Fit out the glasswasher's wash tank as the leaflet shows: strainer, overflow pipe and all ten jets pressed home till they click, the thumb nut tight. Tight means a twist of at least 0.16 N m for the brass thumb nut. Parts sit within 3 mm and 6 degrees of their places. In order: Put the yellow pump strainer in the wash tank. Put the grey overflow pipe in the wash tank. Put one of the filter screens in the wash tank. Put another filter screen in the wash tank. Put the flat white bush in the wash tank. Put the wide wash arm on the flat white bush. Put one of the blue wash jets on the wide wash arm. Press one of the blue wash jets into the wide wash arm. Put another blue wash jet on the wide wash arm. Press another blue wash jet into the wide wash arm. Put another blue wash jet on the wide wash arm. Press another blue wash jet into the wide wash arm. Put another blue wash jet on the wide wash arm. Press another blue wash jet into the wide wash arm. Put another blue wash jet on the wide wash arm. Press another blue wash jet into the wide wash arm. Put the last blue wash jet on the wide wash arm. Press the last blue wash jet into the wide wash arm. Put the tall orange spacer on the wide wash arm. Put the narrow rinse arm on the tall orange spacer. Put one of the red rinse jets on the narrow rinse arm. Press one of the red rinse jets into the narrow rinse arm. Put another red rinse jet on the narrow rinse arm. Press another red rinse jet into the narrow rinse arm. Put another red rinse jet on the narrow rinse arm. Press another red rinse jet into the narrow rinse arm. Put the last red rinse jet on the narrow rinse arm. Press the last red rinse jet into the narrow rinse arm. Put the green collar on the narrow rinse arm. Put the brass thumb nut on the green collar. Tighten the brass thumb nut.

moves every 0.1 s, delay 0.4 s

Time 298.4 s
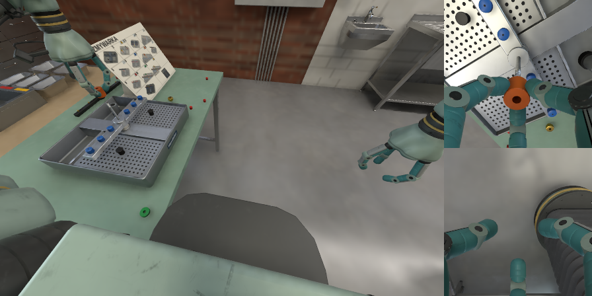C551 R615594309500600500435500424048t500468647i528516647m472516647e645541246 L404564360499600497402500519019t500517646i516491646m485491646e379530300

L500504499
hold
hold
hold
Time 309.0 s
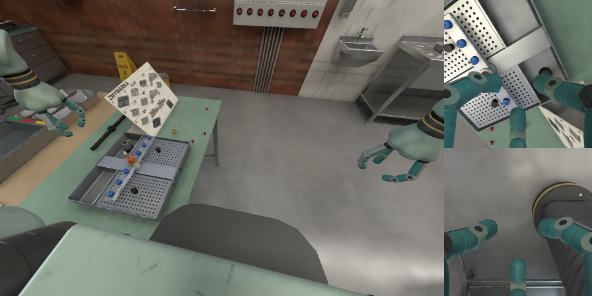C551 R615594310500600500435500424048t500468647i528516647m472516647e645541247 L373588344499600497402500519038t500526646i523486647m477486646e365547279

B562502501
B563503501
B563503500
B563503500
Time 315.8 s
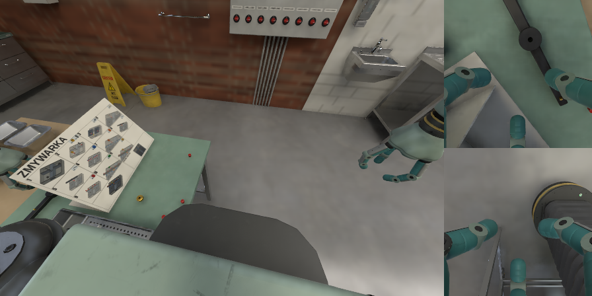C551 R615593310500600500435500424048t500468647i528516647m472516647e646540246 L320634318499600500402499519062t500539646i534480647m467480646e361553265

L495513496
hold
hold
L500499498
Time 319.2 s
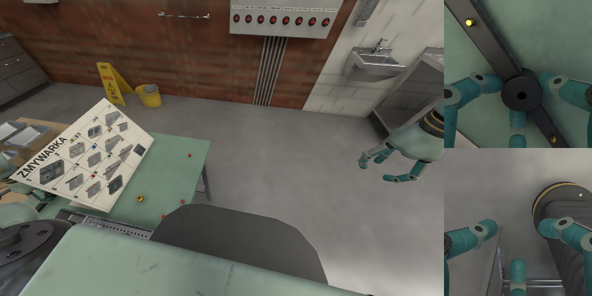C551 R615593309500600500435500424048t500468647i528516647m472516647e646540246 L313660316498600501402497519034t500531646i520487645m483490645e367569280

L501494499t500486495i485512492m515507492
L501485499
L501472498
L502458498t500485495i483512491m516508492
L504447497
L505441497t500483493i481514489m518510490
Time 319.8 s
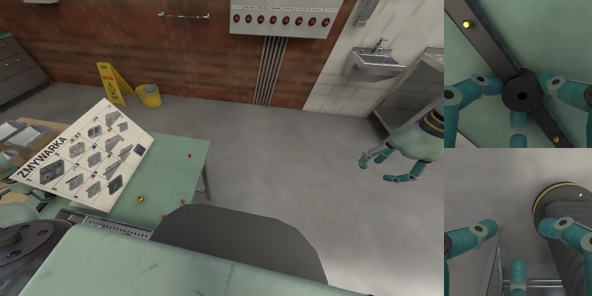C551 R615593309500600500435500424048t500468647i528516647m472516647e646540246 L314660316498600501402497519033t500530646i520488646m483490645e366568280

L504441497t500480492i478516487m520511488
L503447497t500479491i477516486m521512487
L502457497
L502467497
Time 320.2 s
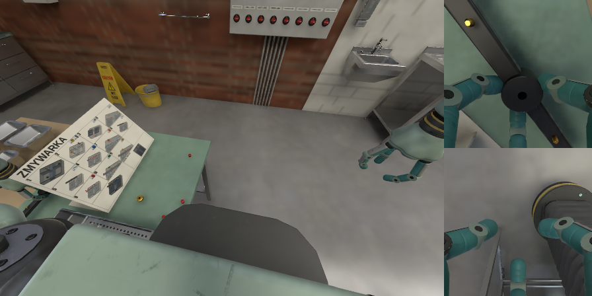C551 R615593309500600500435500424048t500468647i528516647m472516647e646540246 L314646316498600501402497519033t500530646i520488646m484490645e362558271

L502478498
L501486498
hold
hold
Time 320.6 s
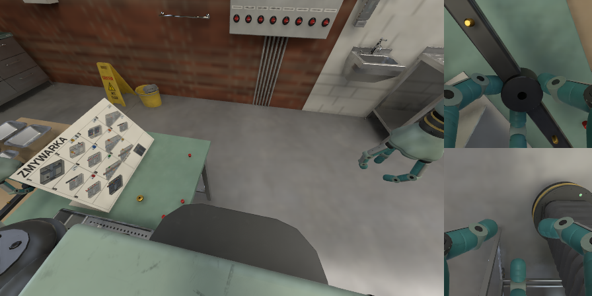C551 R615593310500600500435500424048t500468647i528516647m472516647e646540246 L315633316497600501402497519032t500530646i520488646m484491645e360553264

Li478517486
hold
hold
hold
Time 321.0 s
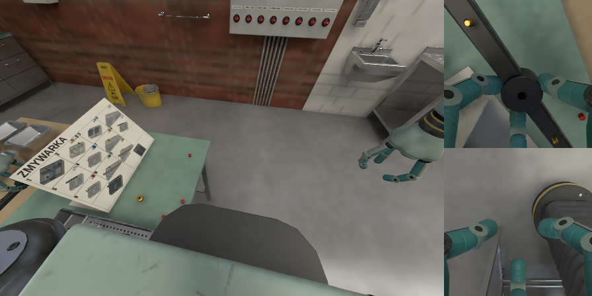C551 R615593310500600500435500424048t500468647i528516647m472516647e646540246 L315630315498600501402497519032t500530646i520488646m484491645e360552262

hold
L502498499
hold
hold
L502498499i478518485m520511488
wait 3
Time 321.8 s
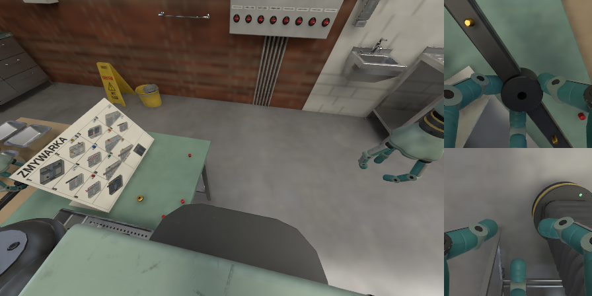C551 R615593310500600500435500424048t500468647i528516647m472516647e646540246 L315630315498600501402497519032t500530646i520488646m484490645e360552262

hold
B502498504
B505495511
B508492520
B512489528
B516485537
B520481545
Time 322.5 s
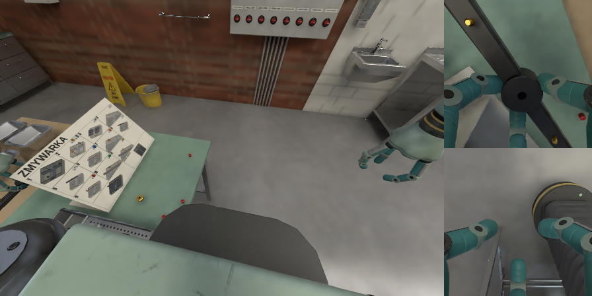C551 R615593310500600500435500424048t500468647i528516647m472516647e646540245 L316630316498600501402497519032t500530646i520488646m484490645e361552263

B523478553
B526476559
B529474566
B532472572
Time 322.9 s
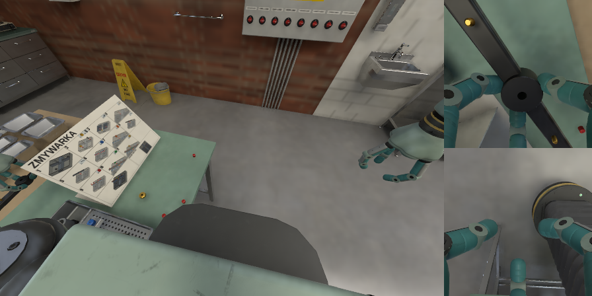C551 R616593310500600500435500424048t500468647i528516647m472516647e645540243 L316630316498600501402497519032t500530646i520488646m484490645e360552264

B534470577
B536469581
B538467585
Li478519485m519511489 B540466588
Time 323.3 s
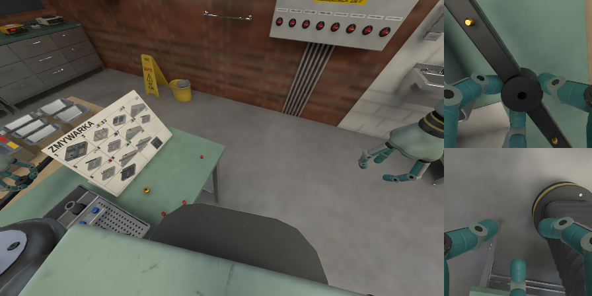C551 R615593310500600500434500424048t500468647i528516647m472516647e644540242 L315630316498600501402497519032t500530646i520488646m484490645e359552265

B540465590
B541465590
B541465591
R500499499 B541465590
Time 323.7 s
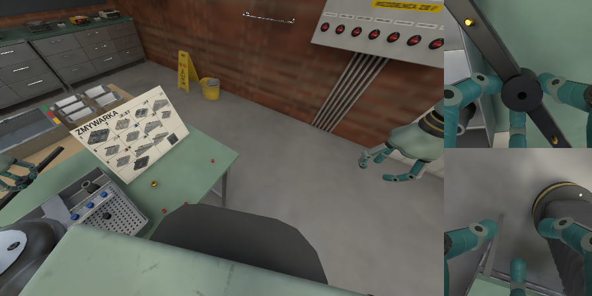C551 R615593310500600500435500424048t500468647i528516647m472516647e646540247 L315630316498600501402497519032t500530646i520488646m484490645e360552263

B540466589
B539466587
B538467584
B536469580
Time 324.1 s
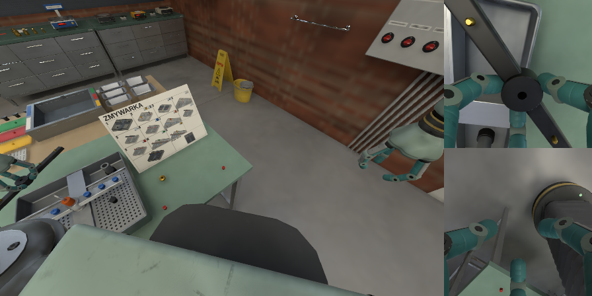C551 R615593310500600500435500424048t500468647i528516647m472516647e643540241 L315629316498600501402497519032t500530646i521488646m484490645e359552265

B533471575
B530473570
B528475564
B525477557
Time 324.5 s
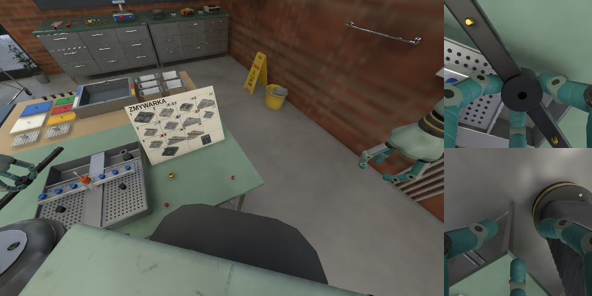C551 R615593310500600500435500424048t500468647i528516647m472516647e645540246 L315629316498600501402497519032t500530646i521488646m484490645e360552262

B522480549
Lt500479491m518510490 B518483542
B515486534
B511489526
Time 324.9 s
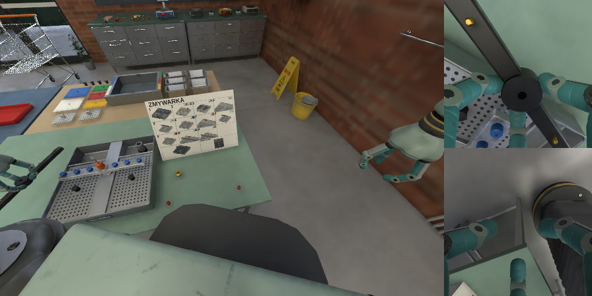C551 R615593310500600500435500424048t500468647i528516647m472516647e645540246 L315629315498600501402497519032t500530646i521488646m484490645e360552262

B507493517
hold
hold
hold
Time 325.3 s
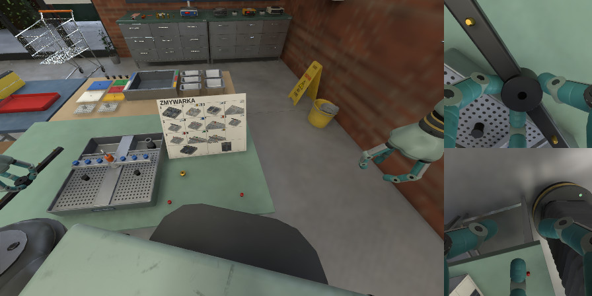C551 R615593309500600500435500424048t500468647i528516647m472516647e645540244 L315629315497600501402497519032t500530646i521488646m484490645e359552262

hold
hold
hold
hold
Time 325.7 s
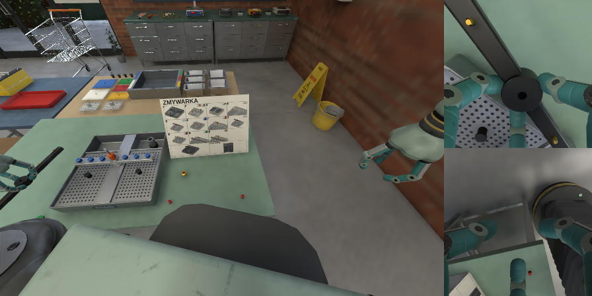C551 R615593309500600500434500424048t500468647i528516647m472516647e646540246 L315630315498600501402497519032t500530646i521488646m484490645e360552262

hold
hold
hold
hold
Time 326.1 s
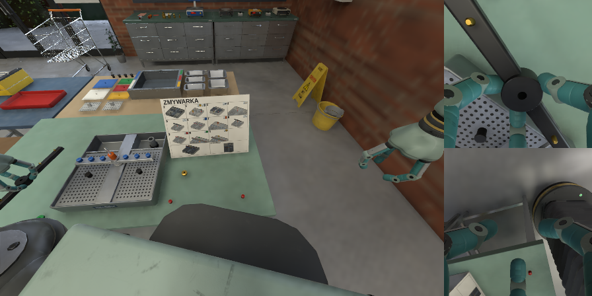C551 R615593310500600500435500424048t500468647i528516647m472516647e645540246 L315630316498600501402497519032t500530646i521488646m484490645e360552262

hold
hold
L506490501500503500500
L512483503500506500500t500478490m517510491
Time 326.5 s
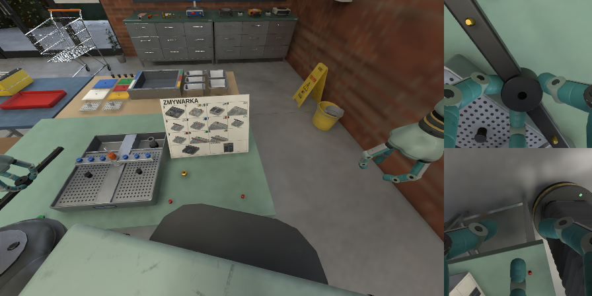C551 R615593310500600500435500424048t500468647i528516647m472516647e646540246 L315630315498600501402497519032t500530646i521488646m484490645e360552262

L524476509500513500500
L536472514500520500500
L548470520500527500500
L556468523500532500500
L561468525500534500500
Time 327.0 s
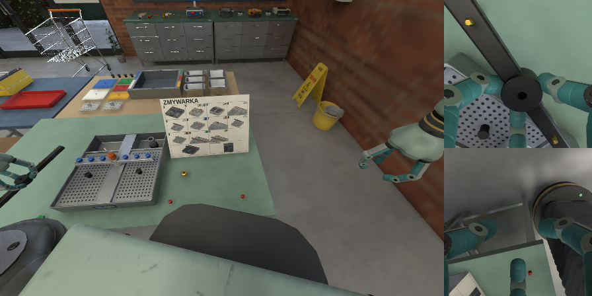C551 R615593310500600500435500424048t500468647i528516647m472516647e646540246 L318626316498600501403498524032t500529646i521488646m484490645e360551260

L562468526500535500500
L563469526500536500500
L564471526500537500500
L565475527500537500500
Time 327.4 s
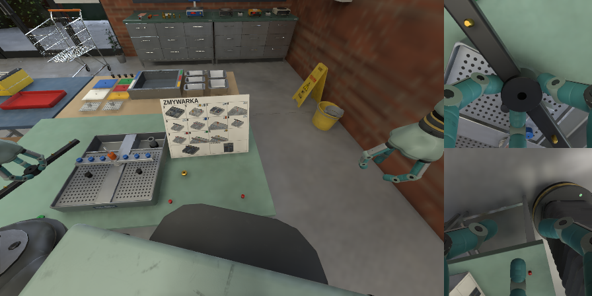C551 R615593310500600500435500424048t500468647i528516647m472516647e646540246 L333618323498600502414497551032t500529645i521488646m484490645e360548257

L566480527500537500500
L564484527500536499500
L561486525500535499500
L553488522500530499500
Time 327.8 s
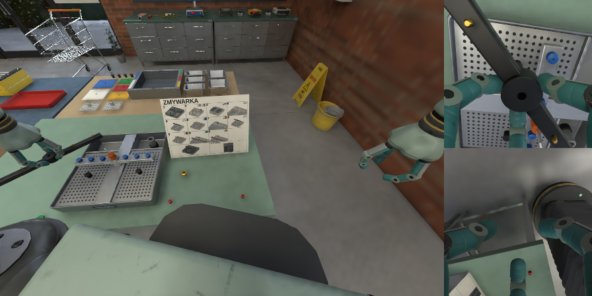C551 R615593310500600500435500424048t500468647i528516647m472516647e645540246 L354609333498600502443497582032t500529645i521488646m484490645e360548260

L545489518500526500500
L534491513501519500500
L525493509501514500500
L515495505
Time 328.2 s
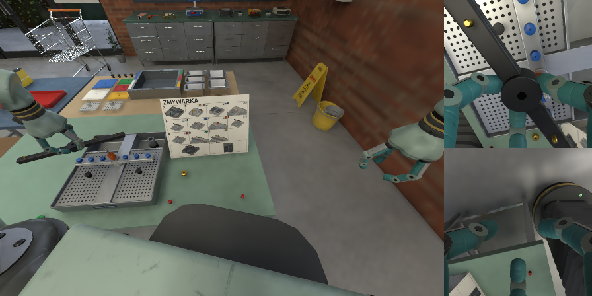C551 R615593310500600500435500424048t500468647i528516647m472516647e645540246 L372605341500600502476498597032t500529645i521488646m484490645e361550268

hold
hold
hold
hold
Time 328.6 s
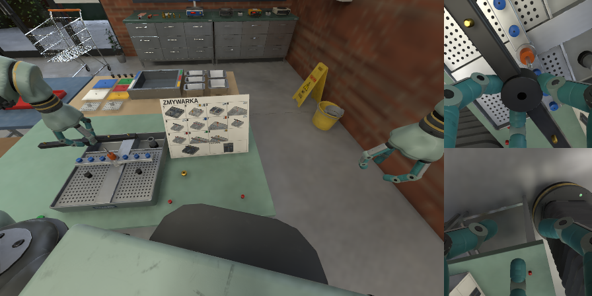C551 R615593309500600500434500424048t500468647i528516647m472516647e645540246 L379603344500600503490497599032t500529645i521488646m484490645e363552274

L501504501500502500500
L502511503
L502520504499503500500
L502527505499503501500
L501528504
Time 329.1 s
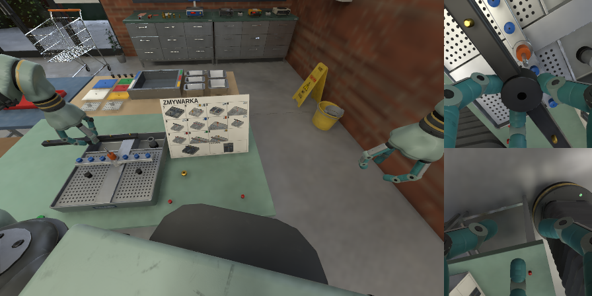C551 R615593309500600500435500424048t500468647i528516647m472516647e645540246 L380604345500600503492497600032t500529645i521488646m484490645e363552274

L501525503500502501500
L501519501
L501514500
L501509499
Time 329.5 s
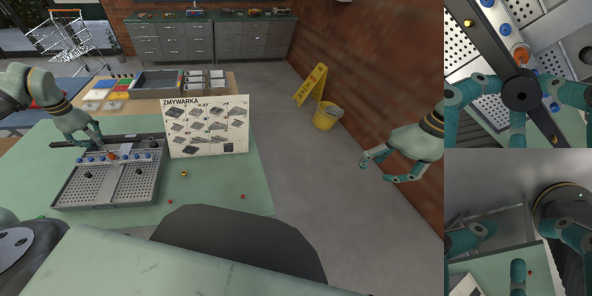C551 R615593310500600500435500424048t500468647i528516647m472516647e645540246 L380611346500600502494498600032t500529645i521488646m484490645e364554276

L501506499
hold
hold
hold
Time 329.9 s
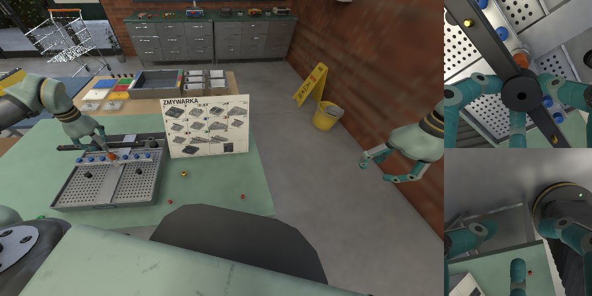C551 R615593309500600500435500424048t500468647i528516647m472516647e645540246 L380616347499600502495498600032t500529645i521488646m484490645e364555277

hold
L500502498
L500506498i477519484m517510491
L500508498
L500508499
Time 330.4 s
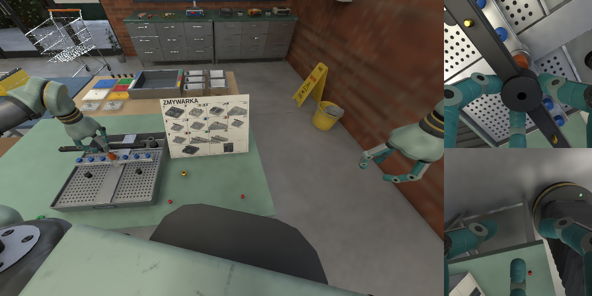C551 R615593309500600500434500424048t500468647i528516647m472516647e645540246 L380618347500600502495498600032t500529645i521488646m484490645e364555277

L500505499
hold
hold
hold
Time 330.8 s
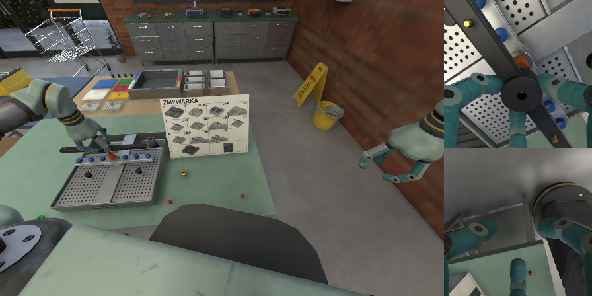C551 R615593309500600500435500424048t500468647i528516647m472516647e645540246 L380620347500600502495498600032t500529645i520488646m484490645e364556277

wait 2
L501505499
L501512499
L501517499
L500516499
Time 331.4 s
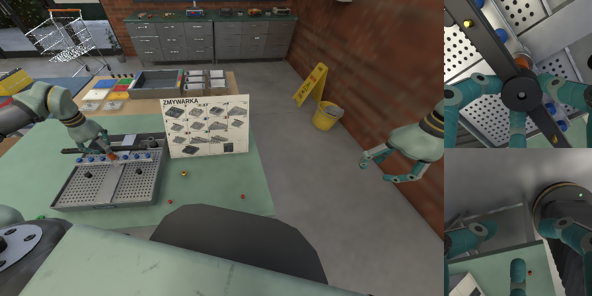C551 R615593309500600500435500424048t500468647i528516647m472516647e645540246 L380621347500600502495498600032t500529645i520488646m484490645e364556277

L500513499
L500509499
hold
hold
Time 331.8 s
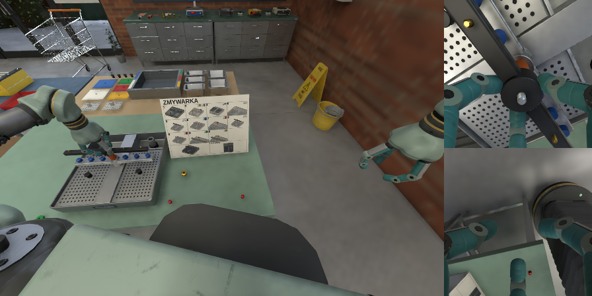C551 R615593309500600500435500424048t500468647i528516647m472516647e645540246 L380625347499600502495498600032t500529645i520488646m484490645e364557277

hold
hold
Lt500489496i488511493m509505496
Lt500499500i499500500m501500500
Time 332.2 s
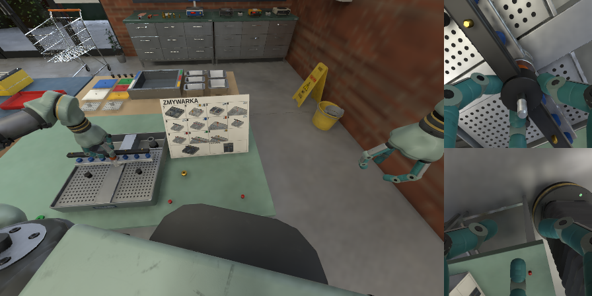C551 R615593309500600500435500424048t500468647i528516647m472516647e645540246 L380628347500600502495498600032t500529645i520488646m484490645e364557278

Lt500501500i501499500m499499500
Lt500502500i502499500m497499500
Lt500503500i503499500m497499500
Lt500508500i509496500m489494500
Lt500509500i509495500m487493500
Lt500505501m489494501
Lt500499501
hold
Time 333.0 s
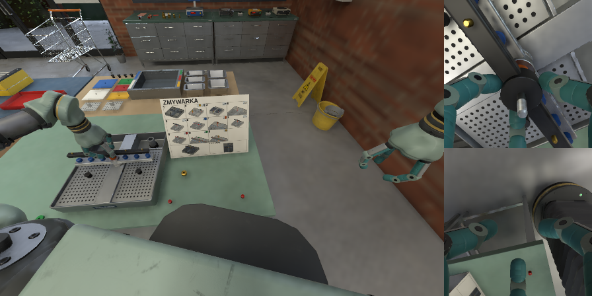C551 R615593310500600500435500424048t500468647i528516647m472516647e645540246 L380628347499600502495498600042t500534646i525485646m479488646e364557278

hold
Li500500501
hold
hold
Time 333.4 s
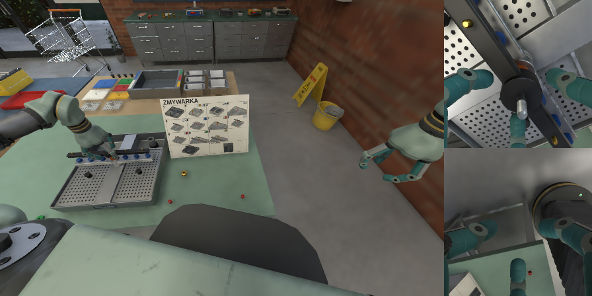C551 R615593309500600500435500424048t500468647i528516647m472516647e645540246 L380628347500600502495498600058t500538647i532481646m469482647e364557278

hold
L501489498
L503479498
L512469496500503500500
L524466493500506500500t500495500i496503500m504502500
L543473489500511500500t500488500i489507500m511506500
L558483485500515500500t500488500i489507500m511506500
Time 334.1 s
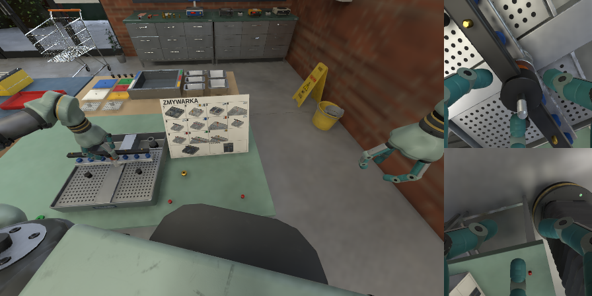C551 R615593309500600500435500424048t500468647i528516647m472516647e645540246 L380626347499600502495498600058t500537647i532481647m469482647e364557277

L569492483500517500500t500496499i495503499m504503499e506504517
L573498482499518500500t500490496i486508494m513508494e509506523
L575501482499519500500t500497499i495502498m504503498
L575503482499519499500t500490497i488507495m512507495
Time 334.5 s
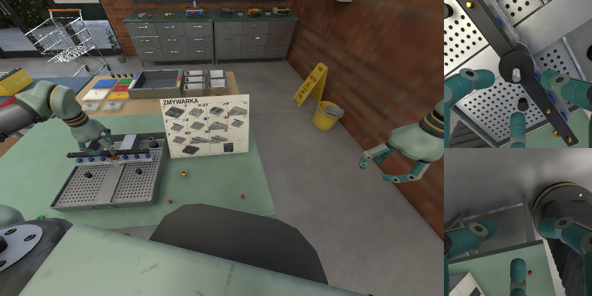C551 R615593309500600500435500424048t500468647i528516647m472516647e645540246 L388618345500600503502497600044t500530647i526485647m474485647e364556278

L574508482499519499500t500487495i485509492m515509492
L573512482500518499500t500502501i502499502m498499502
L572517482500518500500t500507504i510494505m491495505
L572519482500518500500
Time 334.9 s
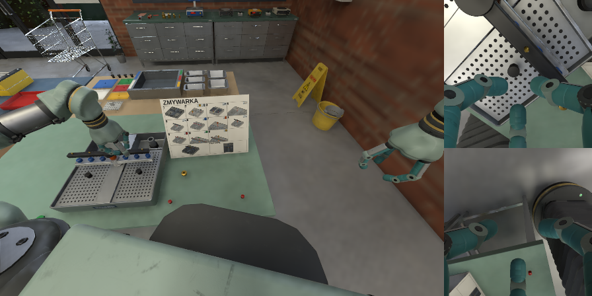C551 R615593310500600500435500424048t500468647i528516647m472516647e645540246 L409618341500600502521498598023t500521645i516491644m484491644e367558285

L572520482499518500500t500504502m493496503
L572520482499519500500
L572520482500519499500
L572520482500518499500
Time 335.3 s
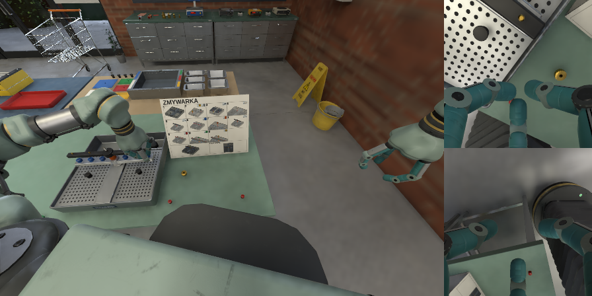C551 R615593309500600500435500424048t500468647i528516647m472516647e645540246 L432622336500600502539498592022t500521646i516491645m484491645e374564297

L572520482500518499500
L572520482500518500500
L572520482500518500500
L571521482500518500500
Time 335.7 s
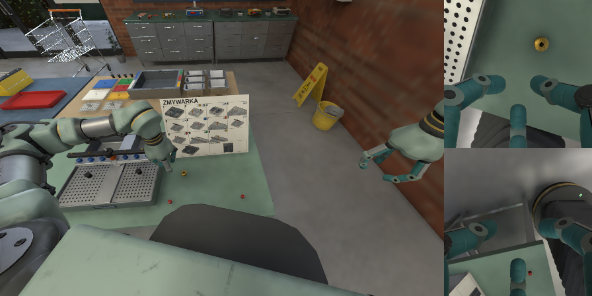C551 R615593309500600500435500424048t500468647i528516647m472516647e645540246 L453628331500600501556499583030t500523647i520488646m480489646e388572311

L571521482500518500500
L571521482500518500500
L571520482500518500500
L571520483500518499500e575509516
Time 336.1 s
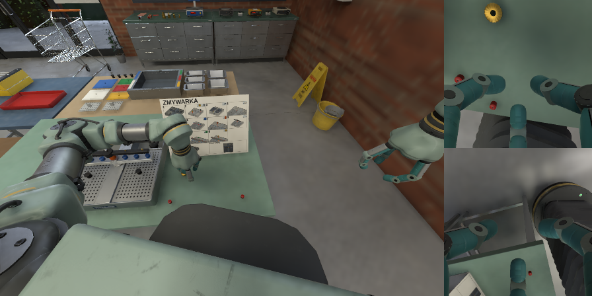C551 R615593309500600500434500424048t500468647i528516647m472516647e645540245 L475635326500600501571499571030t500523647i520488646m480489646e408580324

L569519483500518499500e573505512
L565518484500517499500
L556515486500515500500
L547513488500513500500
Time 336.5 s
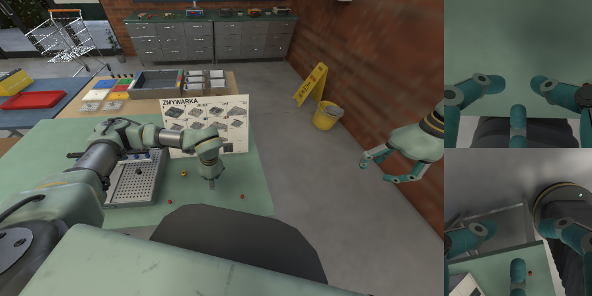C551 R615593309500600500435500424048t500468647i528516647m472516647e645540245 L497641321500600500583500556030t500523647i520488646m480489646e430585330

L535510491500509500500
L525506493500507499500
L514503495
L507501497
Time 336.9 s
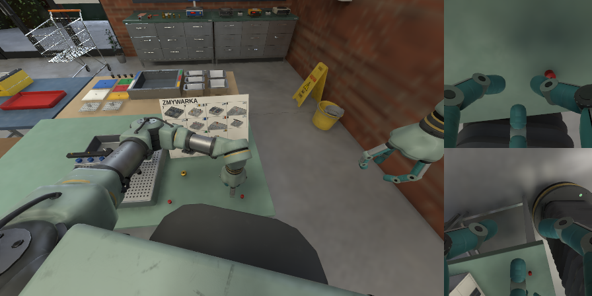C551 R615593309500600500434500424048t500468647i528516647m472516647e644540245 L518647316499600500592501539030t500523647i520488646m480489646e450586332

hold
hold
hold
hold
